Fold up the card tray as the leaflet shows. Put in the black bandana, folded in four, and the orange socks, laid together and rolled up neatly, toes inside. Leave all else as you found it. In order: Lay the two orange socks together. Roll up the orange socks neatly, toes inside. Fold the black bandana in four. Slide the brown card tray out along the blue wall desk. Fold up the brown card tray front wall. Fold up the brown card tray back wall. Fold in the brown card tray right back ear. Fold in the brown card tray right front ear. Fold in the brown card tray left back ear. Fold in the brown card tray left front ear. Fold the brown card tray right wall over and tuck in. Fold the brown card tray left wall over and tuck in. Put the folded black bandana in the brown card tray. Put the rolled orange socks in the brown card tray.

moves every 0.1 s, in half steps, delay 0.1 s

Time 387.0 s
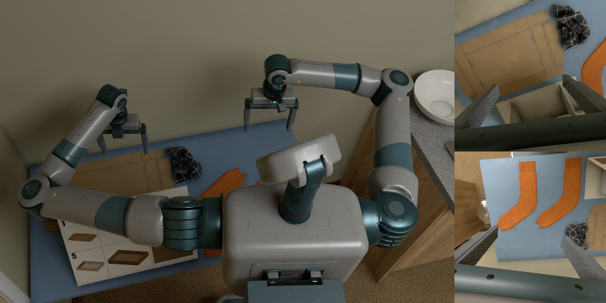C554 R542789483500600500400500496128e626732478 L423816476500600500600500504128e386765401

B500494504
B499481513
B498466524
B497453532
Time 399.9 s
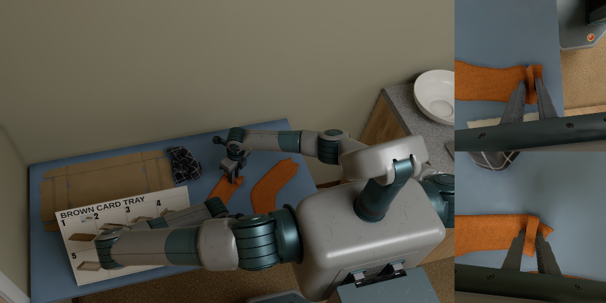C554 R518883492500600500564500577022e595789467 L500883421500600500525500403020e434788376

hold
L501502498500500500497
hold
hold
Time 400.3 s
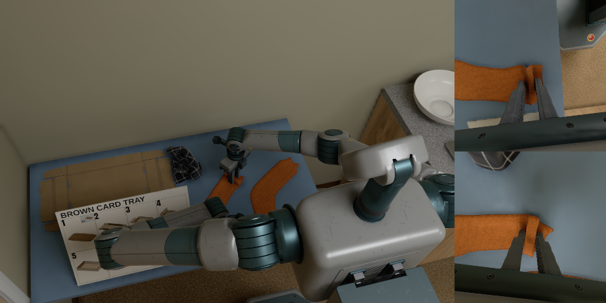C554 R518883492500600500564500577022e595789467 L500883421501600500525500403021e434788376

hold
R504504501500502500490 L501504498499500502490
R504502501500500500490 L501504498499500502490
R504504501500500500494 L501502498499500502495
R504504501502500501494 L501504498500500500495
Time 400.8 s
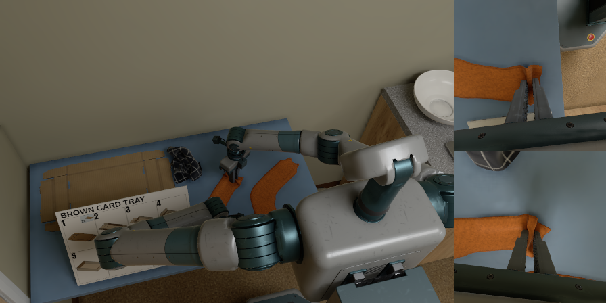C554 R518883492500600500564500577012e595789467 L500883421500600500525500403011e434788376

hold
R504502499 L501502496
hold
R504504499 L501504496
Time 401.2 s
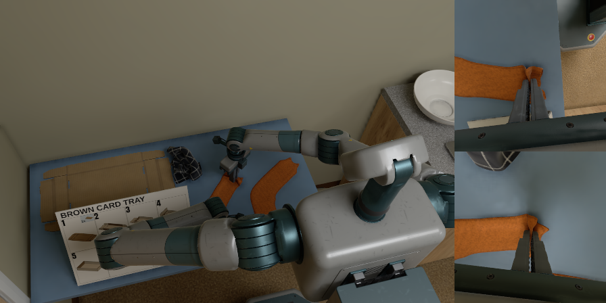C554 R518883492500600500564500577004e596789467 L500883421500600500525500403004e434788376

hold
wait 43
R501496498 L498494499
R497486495 L496484501
R492474491 L494472506
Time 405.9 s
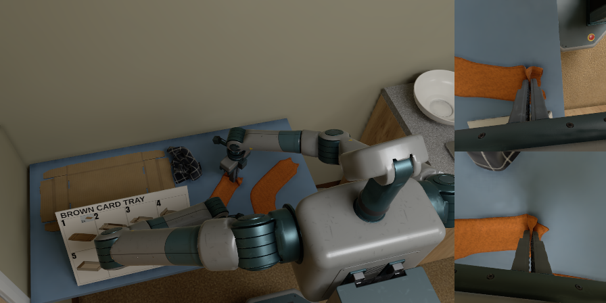C554 R518883492500600500564500577004e596789467 L500883421500600500525500403004e434788376

R491460489 L492460510499498502500
R494450487 L495450515
R497444491 L496444518
R503442497 L503444522
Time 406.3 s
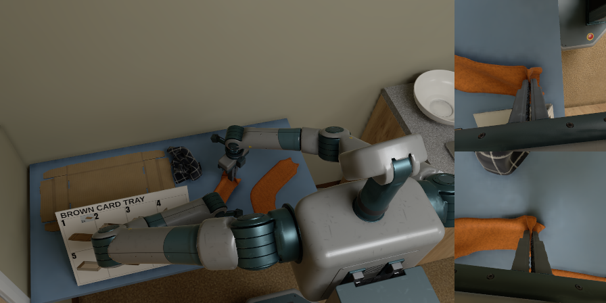C554 R516876490500600500564500577004e597786469 L499876423500600500526500403004e432784377

R510442503498500499500 L511446523
R518444508 L521448526
R525448513 L529452526
R537458516 L537462527
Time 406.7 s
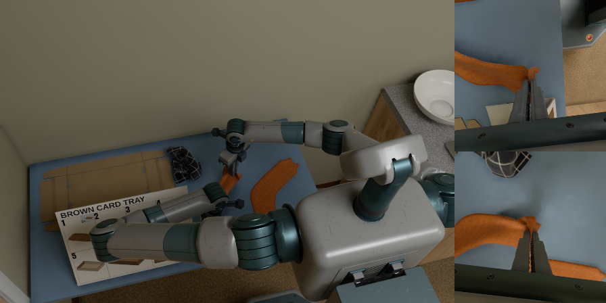C554 R517868490500600500564500577004e599783473 L500868427500600500526500403004e432782380

R544472519 L544472527
R552482521 L553480526
R554490522 L555488524
R556494521 L558492523
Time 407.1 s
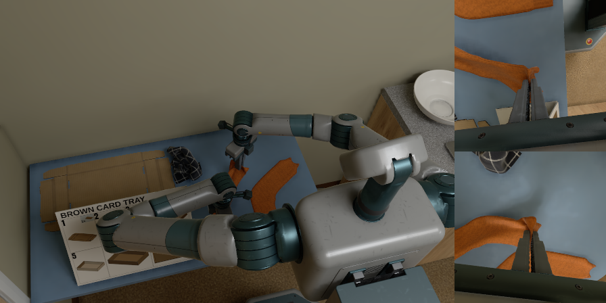C554 R524862494500600500564500577004e607781477 L507862432500600500526500403004e436785388

R557496519 L558496521
R559496519 L561496520
R558496517 L561498520
R558496517 L561498518
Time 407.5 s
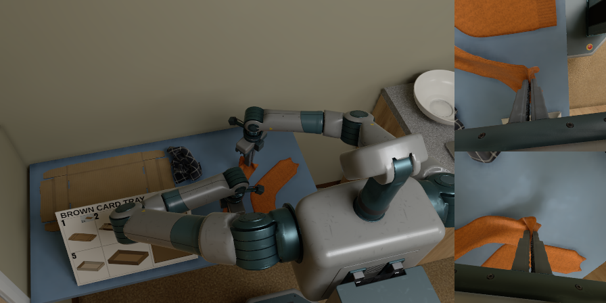C554 R535861498500600500564500577004e618780481 L518861436500600499526500403004e444791399

R558498515 L560498516
R559500513 L561498514
R560502511 L561502514
R560506511 L561506514
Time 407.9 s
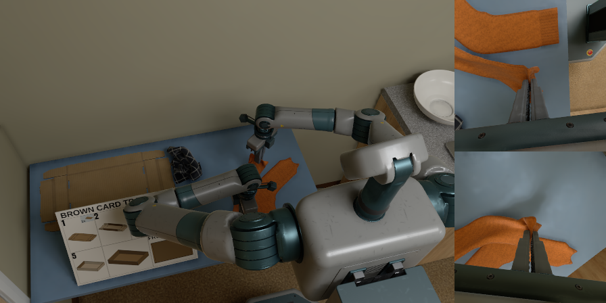C554 R543861501500600500564500577004e625780482 L526861439500600499526500403004e450795404

R560508511 L559508513
R556508510 L556508510
R550508508 L552510509
R542508507 L544508506
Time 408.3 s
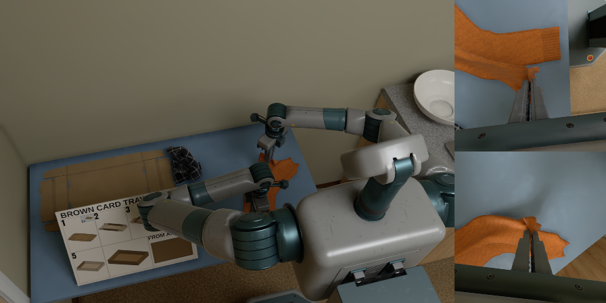C554 R554863503500600500564500577004e636781483 L537863442499600499526499403004e461800412

R530506504 L532508504
R520504502 L520504502
hold
hold
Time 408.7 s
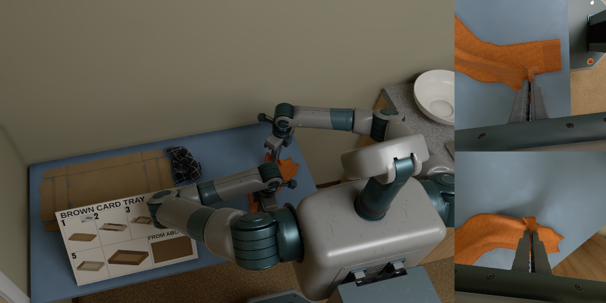C554 R559864505500600500564500577004e640781483 L543864443499600499526500403004e464802414

hold
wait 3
L499498497
hold
hold
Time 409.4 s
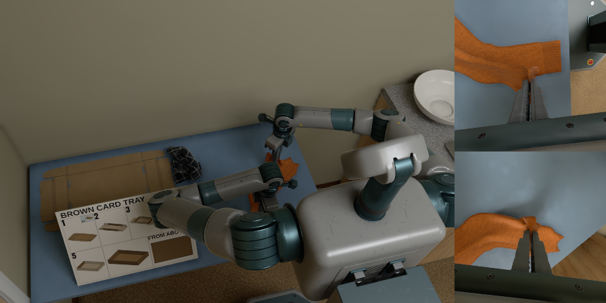C554 R559864505500600500564500577004e640781483 L543864443499600499526500403004e464802413

hold
R505502497 L506502496
R509506497 L512506496
R518512495 L517512493
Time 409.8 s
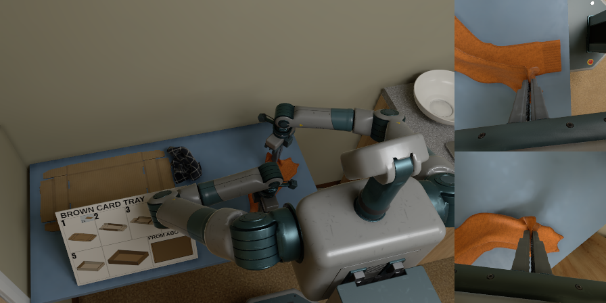C554 R559864505500600500564500577004e640781483 L543865443499600499526500403004e464802413

R523514495 L521516492
R525520494 L524520491
R525522494 L526524492e519510506
R527524494 L526524492
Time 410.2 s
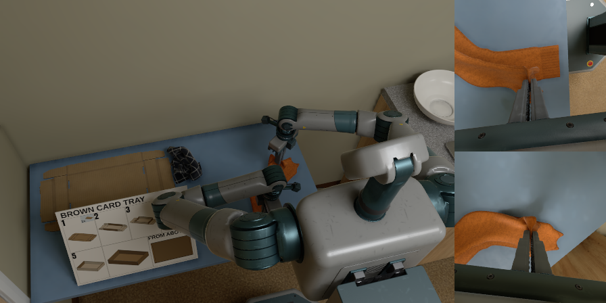C554 R563867504500600500564500577004e643782482 L547868442499600499526500403004e467804414

R529524495 L527526490
R529526495 L525526489
R527526496 L525526487
R523528495 L523528489
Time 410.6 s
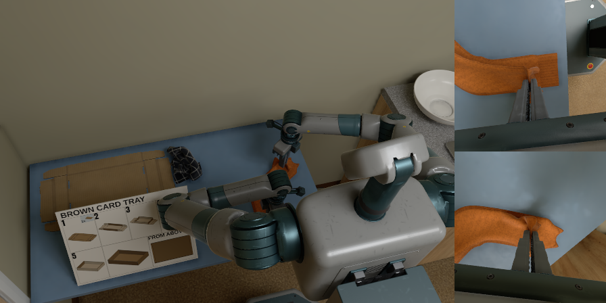C554 R568873503500600499564500577004e648785481 L551873440499600499526500403004e472807414

R518530495 L518530491
R511530493 L509532497
R502528492 L504528499
R498524493 L499524502
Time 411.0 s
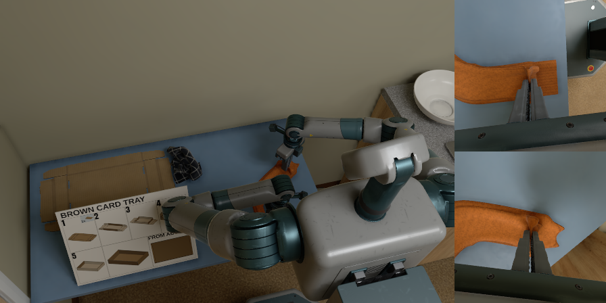C554 R570878503500600499564500577004e649787479 L554879440499600499526500403004e474810413

R496518494 L499518504
hold
L497504501
hold
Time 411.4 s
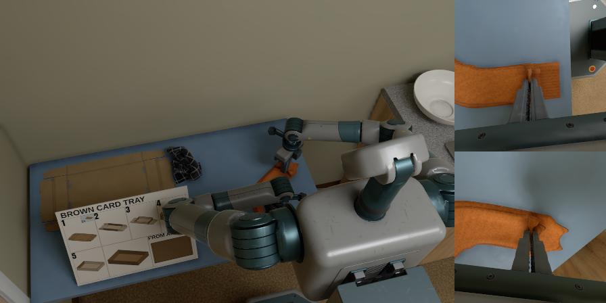C554 R570881502500600499564500577004e648788478 L553881440499600499526500403004e474810412

hold
hold
R504502501500500500514 L502500492500500500514
R506504506 L504502487
R506504506 L502502486
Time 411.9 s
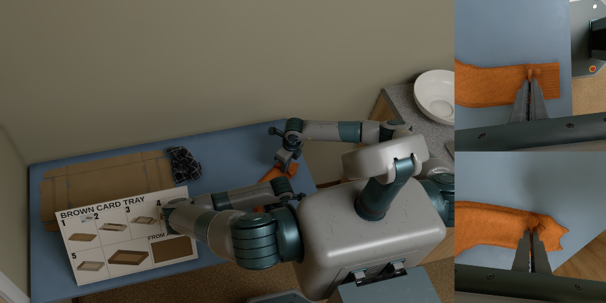C554 R570881502500600500564500577009e648788478 L553881440499600499526500403015e474810412

hold
hold
L501500496
hold
hold
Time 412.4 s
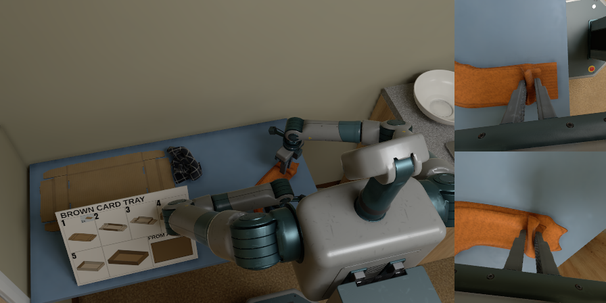C554 R571881503500600499564500577018e648789478 L554882439499600499526500403018e474811411

hold
R505498504502500501514 L502498492500500500514
R510498508 L502498486
R510498508
hold
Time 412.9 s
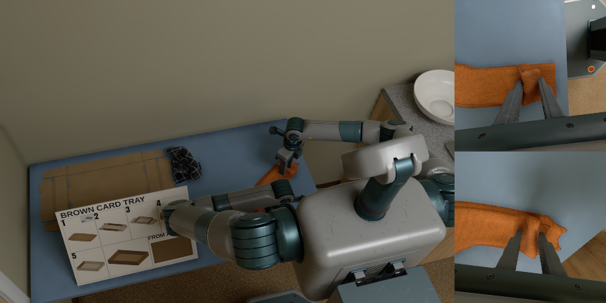C554 R571882504500600500564500577032e648788478 L554882438499600499526499403032e474811411

L501500496
hold
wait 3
R505498504500500500516 L503498490502500501516
R510498509 L505498485
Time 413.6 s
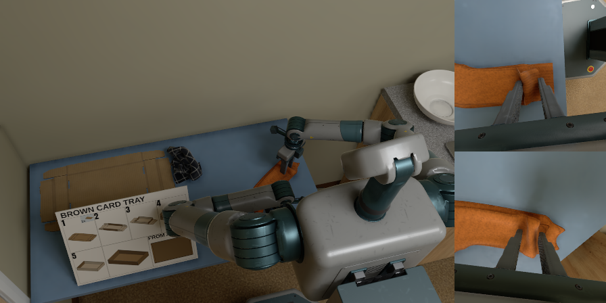C554 R572881505500600500564500577032e649788478 L554882437499600499526500403032e474811411

R510498509 L505498485
hold
hold
hold
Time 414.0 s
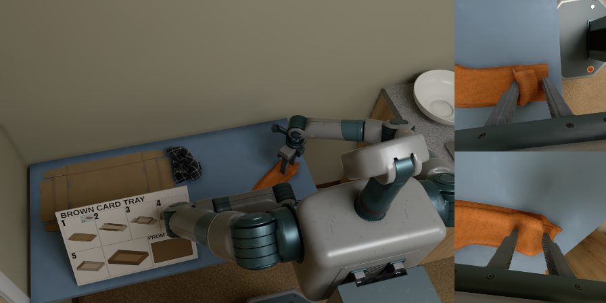C554 R573881506500600500564500577048e650788478 L555882435499600500526500403048e475812410

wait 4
R499498497
hold
hold
hold
R502488501500500500522 L500490500
R503478503 L499482504
R506470506 L498474508
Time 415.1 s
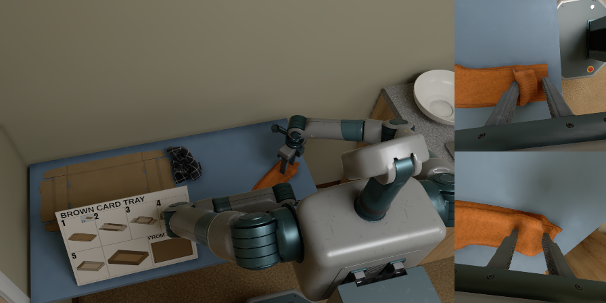C554 R573881506500600500564500577048e649788479 L555881435499600500526500403048e475812410

R510468508 L497474510
R513472513 L496474513
R514476515 L495478515
R511484512 L496484511
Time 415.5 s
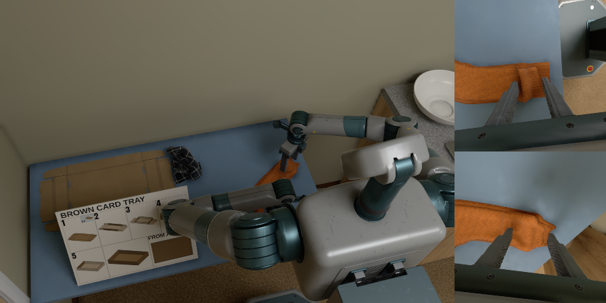C554 R574876508500600500564500577070e651785480 L554877437499600500526500403048e474810412

hold
R503496499
hold
hold
L499502508
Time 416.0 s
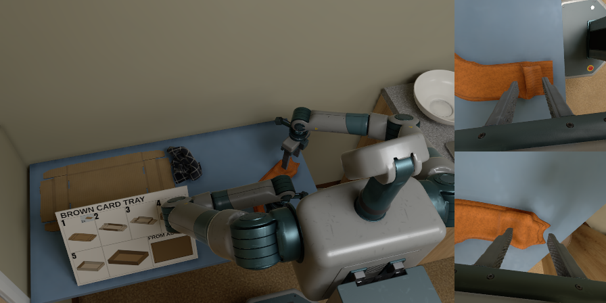C554 R576874510500600500564500577070e653784480 L554875439499600500526500403048e474809413

L497508516
L496516518
L497522510
L499526504
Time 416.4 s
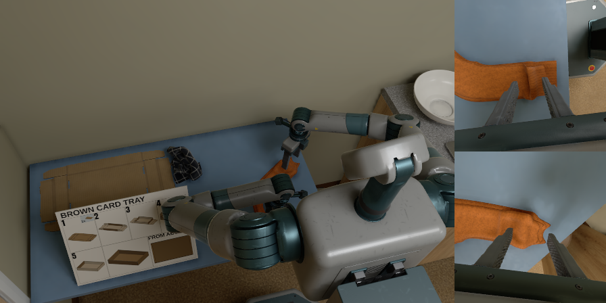C554 R576875510500600500564500577070e653784480 L553877441499600500526500403048e474809413

L500524500
L501518498
hold
hold
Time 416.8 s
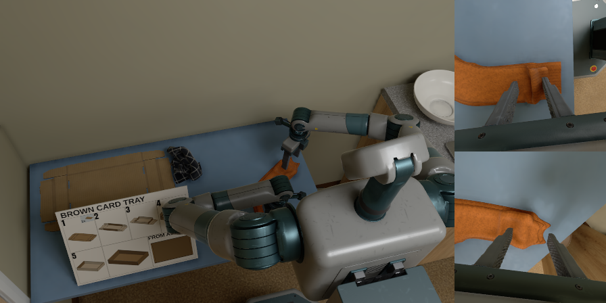C554 R576875509500600500564500577070e653784480 L553881441499600500526500403048e474810412

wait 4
L501500498
L501502498
hold
hold
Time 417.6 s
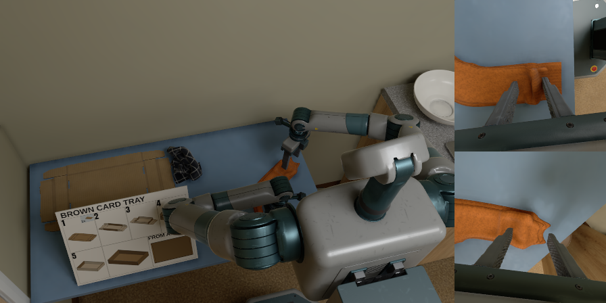C554 R576875510500600500564500577070e653784480 L553882441499600500526500403048e474810412

hold
L500498494499500497512
L501498490499502497500
L501498490
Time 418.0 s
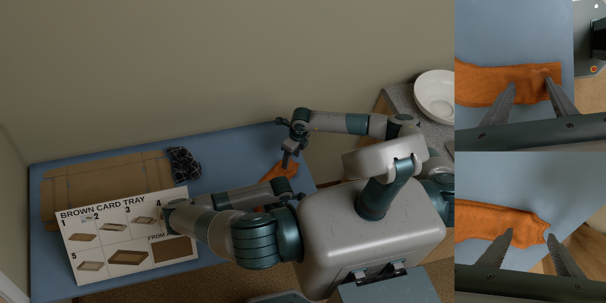C554 R576875510500600500564500577070e653784480 L553882441500600500526500403060e474810412

hold
hold
hold
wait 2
L502500492500500500514
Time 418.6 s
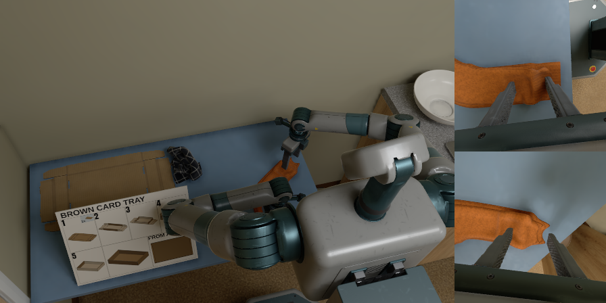C554 R576875510500600500564500577070e653784480 L553882440500600499525499403060e474810411

L504500487
L504500487
hold
hold
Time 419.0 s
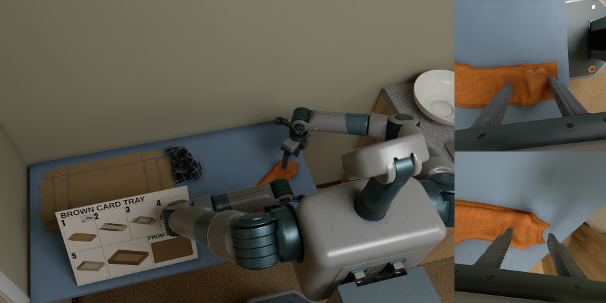C554 R576875510500600500564500577070e653784480 L554882439500600500525500403074e474811411

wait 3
R502500501500500500490 L499484497
R504500501 L496470499
R505502504497500501500 L492452499
R505502504497500503500 L485440499
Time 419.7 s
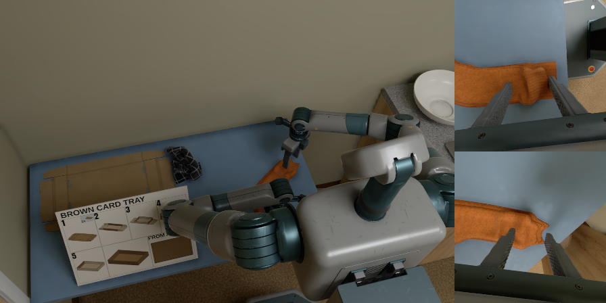C554 R576875510500600500564500577060e653784480 L554880439500600500525499403074e473810411

R507504504496500505500 L473432499
R508504507496502505500 L457430496
R508506507494502504500 L444434492
R507506504 L434442489
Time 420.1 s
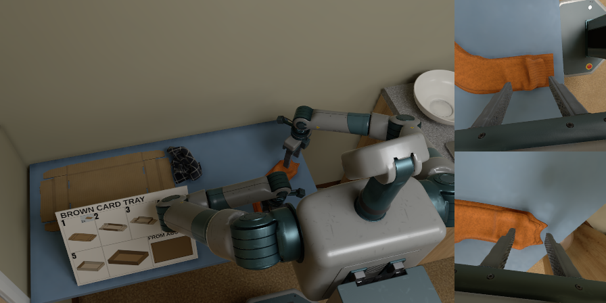C554 R577876511498600497564503577060e654784480 L549869439500600500525500403074e469806413

R505508504494500504500 L428450487
R506508502 L422458487
R506510502496500505500 L419464484
R504510499496500505500 L418470481
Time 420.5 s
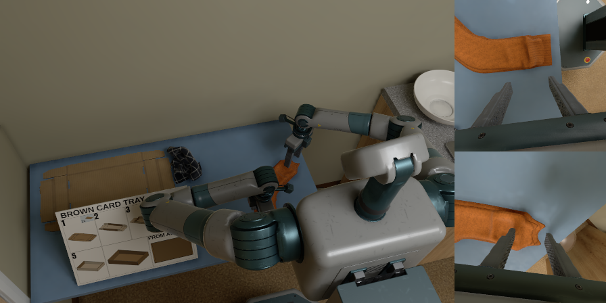C554 R578877512495600494564507576060e654785480 L537860437500600500525500403074e458799409

R503512499497500503500 L418476480
R501512498 L418480481
R501512498 L421484483
R501510498 L428488483
